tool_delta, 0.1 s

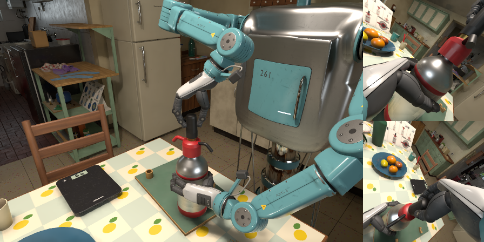R 20 276 582, 1 100 0, -99 1 17, 23, tips 14 26 124, 24 64 125, 6 64 124. L 21 461 588, -13 17 98, 99 0 13, 88, tips 15 6 124, 21 -98 125, 4 -97 126. Base. Camera 594, -1 42 91, 100 2 0

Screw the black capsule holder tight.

R500500501499500560485t504517495i499492498m500495498 L500500501500500500485t502466501i500527502m500515499 B500500500
